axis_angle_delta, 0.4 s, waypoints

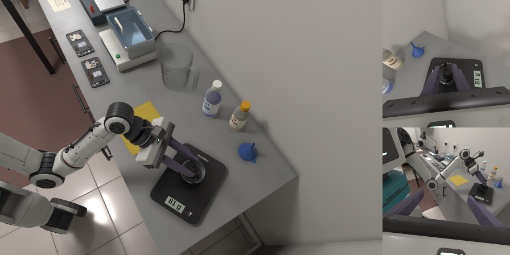R 392 -31 1106, -22 88 -41, 98 20 -10, 128. L 601 356 949, 74 -4 -67, -5 -100 0, 36. Camera 600 127 1636, -4 46 -89, 97 25 8

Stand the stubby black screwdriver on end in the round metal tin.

left position: -0.9 0.1 0.9
